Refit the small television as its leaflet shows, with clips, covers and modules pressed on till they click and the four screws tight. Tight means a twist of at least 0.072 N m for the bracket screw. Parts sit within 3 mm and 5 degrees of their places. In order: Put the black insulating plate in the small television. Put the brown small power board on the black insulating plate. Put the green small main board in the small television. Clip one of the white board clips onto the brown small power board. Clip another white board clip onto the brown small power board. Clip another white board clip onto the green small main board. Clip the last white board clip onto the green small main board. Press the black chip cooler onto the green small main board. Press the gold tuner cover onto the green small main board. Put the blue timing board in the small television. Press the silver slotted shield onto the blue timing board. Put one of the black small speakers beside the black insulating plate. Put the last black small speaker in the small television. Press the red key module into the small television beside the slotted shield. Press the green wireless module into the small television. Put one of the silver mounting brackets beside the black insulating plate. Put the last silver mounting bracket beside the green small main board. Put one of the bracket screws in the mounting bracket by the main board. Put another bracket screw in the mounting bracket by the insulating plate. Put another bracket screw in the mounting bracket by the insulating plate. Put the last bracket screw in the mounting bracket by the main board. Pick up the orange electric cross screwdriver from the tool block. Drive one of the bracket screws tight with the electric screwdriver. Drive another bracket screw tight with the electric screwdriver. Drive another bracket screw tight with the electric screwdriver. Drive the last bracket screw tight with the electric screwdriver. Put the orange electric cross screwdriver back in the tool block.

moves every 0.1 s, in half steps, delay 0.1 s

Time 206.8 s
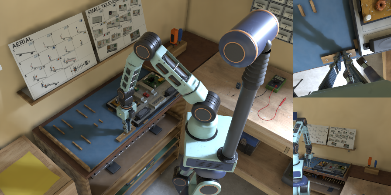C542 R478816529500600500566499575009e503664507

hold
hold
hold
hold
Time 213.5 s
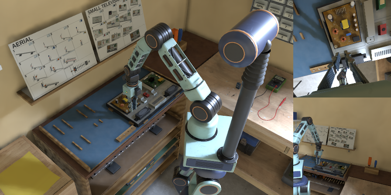C542 R484804554500600501566499575019e514658515

R493502414
R495504435
R497506459
R498506479
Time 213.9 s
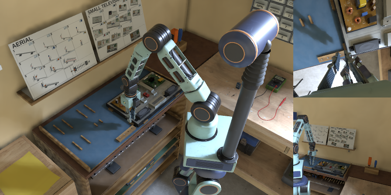C542 R483804538500600501566499575019e512656508

R500506492
R500506497
hold
R500502500
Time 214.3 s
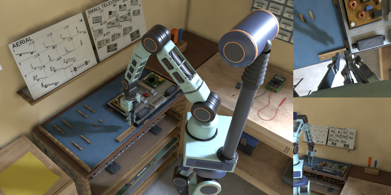C542 R483806535500600500566500575019e511657508

hold
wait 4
R500516500
R501534501501498501500
R501540501
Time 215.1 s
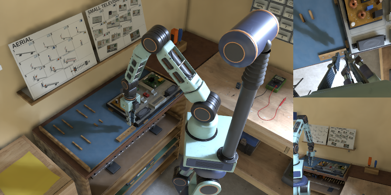C542 R483807535500600500566500575019e510657508

R501536501500500500500
R500528500
R500520500
R500510500
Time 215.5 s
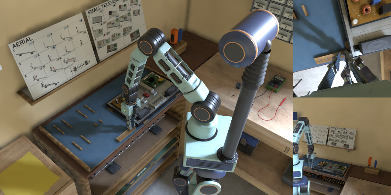C542 R483815535500600500566500575019e507663512

R500504500
hold
hold
R500504500500500500491
R500504500500500500491
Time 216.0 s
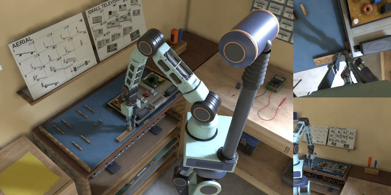C542 R483815535500600500566500575019e506663512

R500504500500500500491
R500502500500500500491
hold
hold
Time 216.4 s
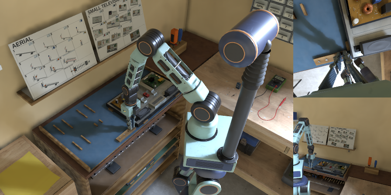C542 R483816535500600500566500575008e506664512

hold
hold
hold
hold
R500484500
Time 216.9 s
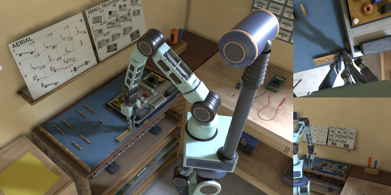C542 R483816535500600500566499575008e506664512

R500464500
R500448503
R499444510
R496450537500500500500
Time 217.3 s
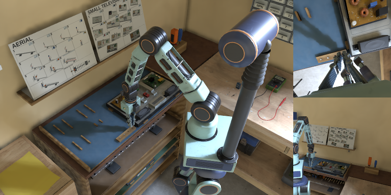C542 R483808535500600501566500575008e511657508

R492462567
R487480592
R486494608e496528545
R485500615
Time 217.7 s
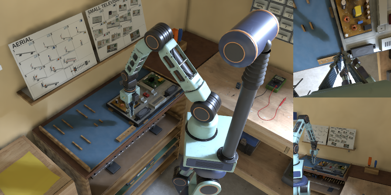C542 R481801551500600500566500575008e513659515

R487500614
R487500614
R485500615
R485500615
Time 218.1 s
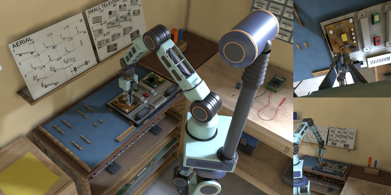C542 R479801573501600500566500575008e513666524

R487500614
R487500611
R486502605
R488510582
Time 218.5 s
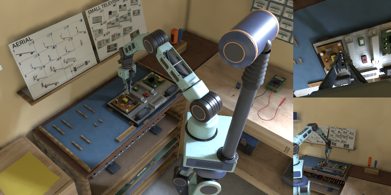C542 R476801600501600499566500575008e513683540

R492516558
R494520530
R496518510
R497512500
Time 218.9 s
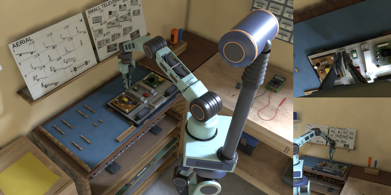C542 R474804610501600500566500575008e513691544

R499506499
R500504500
R500502500
hold
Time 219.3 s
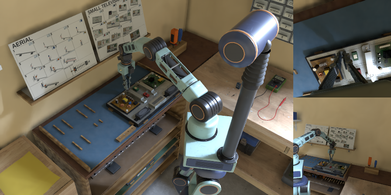C542 R474806611500600500566499575008e512692544

hold
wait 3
R500504500
R500508500
R500510500
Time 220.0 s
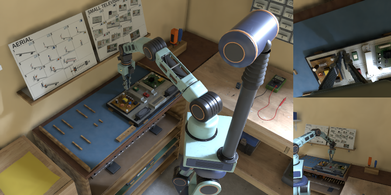C542 R474806611500600500566499575008e512692544

R500512500
R500512500
R500512500
hold
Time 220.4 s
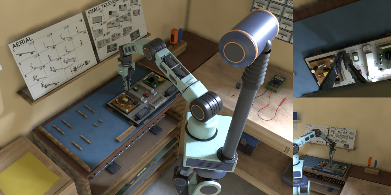C542 R474808611500600501566499575008e512694545

hold
R501500499
R501492499
hold
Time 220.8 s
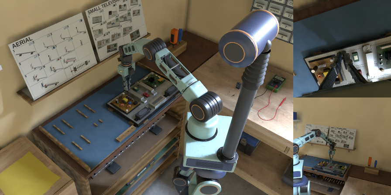C542 R474808610500600500566499575008e512693545

R500496500
R499506501
R499510501
R500512500
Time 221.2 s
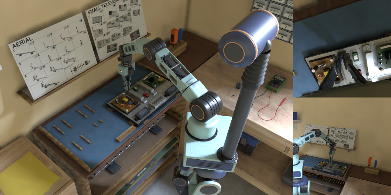C542 R474808611500600500566499575008e512693545

R501510501
R500512500
hold
hold
R501504499
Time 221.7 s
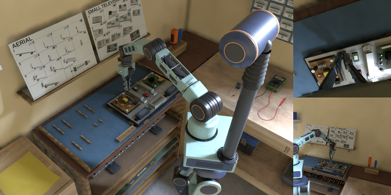C542 R474808611500600500566499575008e512694545

R501498499
R501496499
R499496499
R499502499
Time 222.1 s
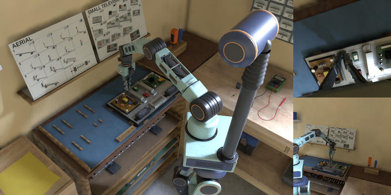C542 R474808610500600500566499575008e512693545

R499506499
R500508500
R500510500
hold
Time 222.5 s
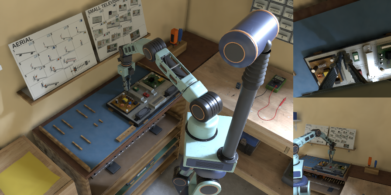C542 R474808610500600501566499575008e512693545

hold
R500504500
R500496500
R499494501
R499496501
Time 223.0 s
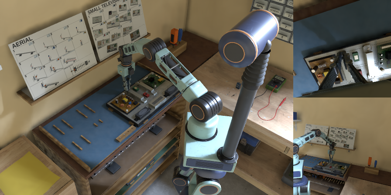C542 R474808610500600500566499575008e512693545

R499504501
R500508500
R500508500
R500508500
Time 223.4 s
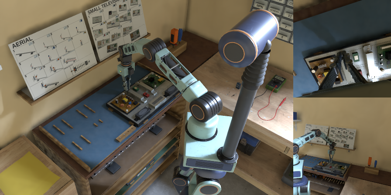C542 R474809610500600500566499575008e512694545

hold
hold
R500504500500500500510
R500504500500500500508
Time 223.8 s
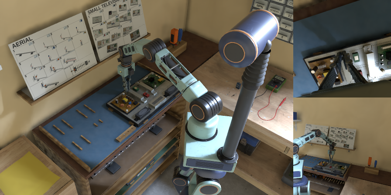C542 R474809610500600500566499575008e512694545

hold
hold
hold
hold
R500480497
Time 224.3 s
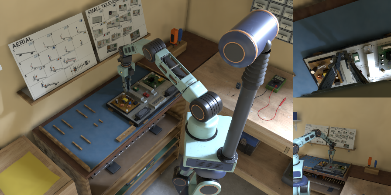C542 R474809610500600500566499575016e512694545

R500460486500496500503
R500462448500482500500
R500482404500468500500
R499494381500460500500
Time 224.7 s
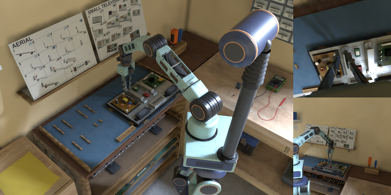C542 R474803603500600500559500581019e512687542

R500498377500458500500
R500500380499458499500
R500502380499460499500
R502502378499460499500
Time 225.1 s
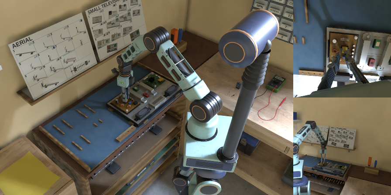C542 R473803576500600501531499595019e513671530

R502500375499458499500
R502500378499458499500
R500500377499460499500
R500500377499460499500
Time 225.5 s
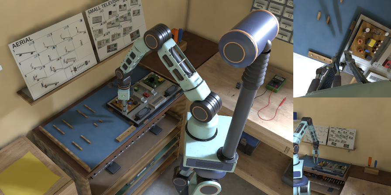C542 R474803550500600501500499600019e513661519

R499500384499460499500
R501504405499466499500
R500506424499474499500
R501508452500486500500
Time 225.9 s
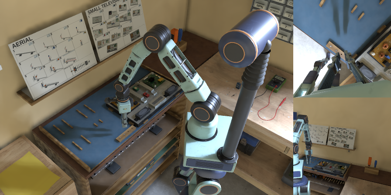C542 R474803527500600501473499596019e512656509

R501510476500494500500
R501510493
R500508500
R499504501
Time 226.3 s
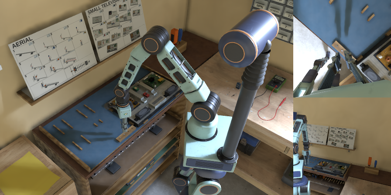C542 R474805522500600501468499595019e511656506

hold
hold
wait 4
R501518501500498500500
R501536501
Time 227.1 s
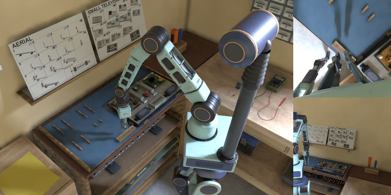C542 R474806522500600501468499595019e510657506

R500542500
R500536500
R500528500499500501500
R500520500
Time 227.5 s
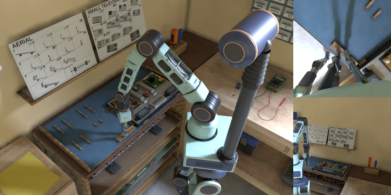C542 R474814522500600500468500595019e506662508

R501510501
R500506500500500500491
R500506500500500500481
hold
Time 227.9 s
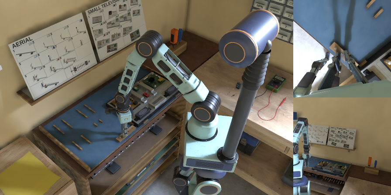C542 R474816522500600500468500595014e505664510

hold
hold
hold
hold
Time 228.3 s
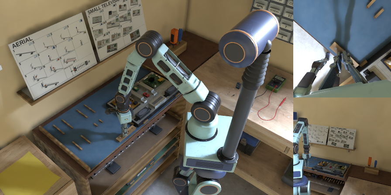C542 R474816522499600500468500595007e505664510

hold
R501484501
R501466501
R503450506500502500500
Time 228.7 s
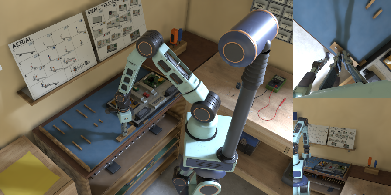C542 R474813522499600500468500595007e505663509

R505444515500508500500
R518454545499522499500
R532472577499536499500
R541488599500544500500
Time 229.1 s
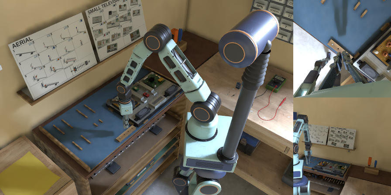C542 R478803531500600500483500599007e515655511

R544496608500548500500
R547500610500552500500
R545500610501552499500e513514539
R547500610501550499500e511518538
